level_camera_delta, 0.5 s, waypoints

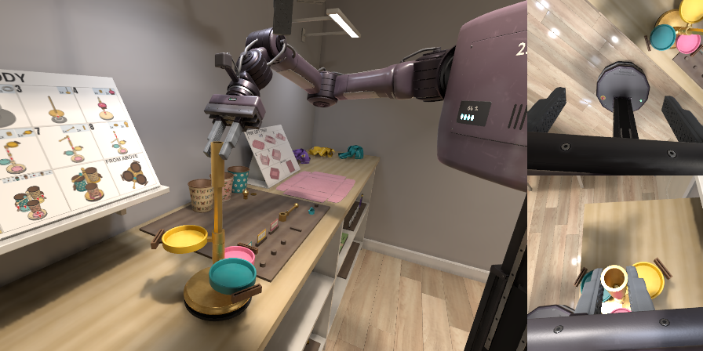R -84 109 507, -29 74 -60, -90 0 44, 25. L 25 -78 287, 0 100 0, -12 0 99, 110. Base. Camera 443, 1 29 96, 100 -4 0

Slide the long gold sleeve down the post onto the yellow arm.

R501582499500500500475 L500500500500500500500 B500500500
